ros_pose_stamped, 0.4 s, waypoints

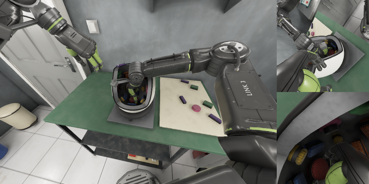R 486 -87 87, -24 -12 -96, 95 18 -26, 34, tips 15 12 124, 14 78 125, 6 45 63, -10 43 56, -22 42 51. L 496 87 321, 42 2 -91, 45 86 22, 43, tips 15 -18 124, 24 -76 125, 6 -76 125, -10 -40 66, -21 -39 59. Base. Camera 105 -20 501, 71 -18 -68, -24 -97 0
right_pose: {position: {x: 0.4855, y: -0.0866, z: 0.0874}, orientation: {x: -0.630, y: -0.765, z: 0.123, w: 0.056}}
right_gripper: {position: 0.0344}
right_thumb: {thumb_x: 0.0150, thumb_y: 0.0120, thumb_z: 0.1245}
right_index: {index_x: 0.0145, index_y: 0.0782, index_z: 0.1255}
right_middle: {middle_x: 0.0061, middle_y: 0.0447, middle_z: 0.0625}
right_ring: {ring_x: -0.0101, ring_y: 0.0432, ring_z: 0.0560}
right_little: {little_x: -0.0217, little_y: 0.0420, little_z: 0.0511}
left_pose: {position: {x: 0.4956, y: 0.0875, z: 0.3213}, orientation: {x: 0.253, y: 0.944, z: 0.064, w: 0.204}}
left_gripper: {position: 0.0434}
left_thumb: {thumb_x: 0.0151, thumb_y: -0.0180, thumb_z: 0.1239}
left_index: {index_x: 0.0237, index_y: -0.0764, index_z: 0.1252}
left_middle: {middle_x: 0.0063, middle_y: -0.0763, middle_z: 0.1254}
left_ring: {ring_x: -0.0100, ring_y: -0.0402, ring_z: 0.0660}
left_little: {little_x: -0.0210, little_y: -0.0386, little_z: 0.0592}
base: {forward: 0.0000, left: 0.0000, turn_left: 0.000}

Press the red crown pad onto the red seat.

right_pose: {position: {x: 0.4840, y: -0.0866, z: 0.0790}, orientation: {x: -0.629, y: -0.766, z: 0.116, w: 0.058}}
right_gripper: {position: 0.0188}
right_thumb: {thumb_x: 0.0151, thumb_y: 0.0250, thumb_z: 0.1235}
right_index: {index_x: 0.0157, index_y: 0.0662, index_z: 0.1235}
right_middle: {middle_x: 0.0061, middle_y: 0.0455, middle_z: 0.0627}
right_ring: {ring_x: -0.0102, ring_y: 0.0428, ring_z: 0.0566}
right_little: {little_x: -0.0220, little_y: 0.0419, little_z: 0.0515}
left_pose: {position: {x: 0.4957, y: 0.0870, z: 0.3213}, orientation: {x: 0.254, y: 0.943, z: 0.064, w: 0.204}}
left_gripper: {position: 0.0436}
left_thumb: {thumb_x: 0.0151, thumb_y: -0.0185, thumb_z: 0.1240}
left_index: {index_x: 0.0230, index_y: -0.0756, index_z: 0.1257}
left_middle: {middle_x: 0.0062, middle_y: -0.0755, middle_z: 0.1247}
left_ring: {ring_x: -0.0100, ring_y: -0.0401, ring_z: 0.0652}
left_little: {little_x: -0.0209, little_y: -0.0380, little_z: 0.0579}
base: {forward: -0.0001, left: -0.0001, turn_left: 0.000}
